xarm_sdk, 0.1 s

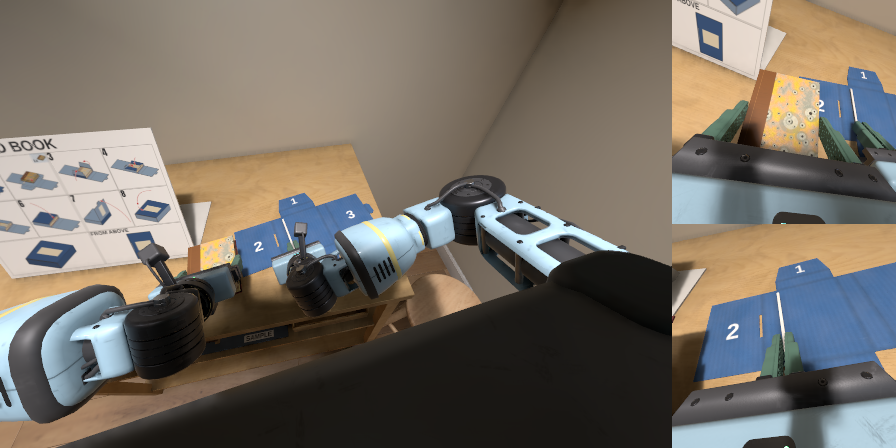R 507 -3 17, 82 10 -57, 13 -99 1, 5. L 457 166 84, 76 7 -64, 8 -100 -1, 96. Base. Camera 184 -21 507, 58 -17 -79, -28 -96 0
right.set_servo_cartesian([507.1, -2.7, 16.6, 178.7, -55.6, 8.8])
right.set_gripper_position(36)
left.set_servo_cartesian([456.5, 165.9, 84.5, -178.7, -50.0, 3.4])
left.set_gripper_position(738)
base.move(0.0, 0.0, 0.0)

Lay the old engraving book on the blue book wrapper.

right.set_servo_cartesian([459.7, -1.6, 15.7, 179.1, -55.1, 11.0])
right.set_gripper_position(31)
left.set_servo_cartesian([456.4, 165.8, 85.0, -178.7, -50.0, 3.4])
left.set_gripper_position(661)
base.move(0.0, 0.2, 0.0)
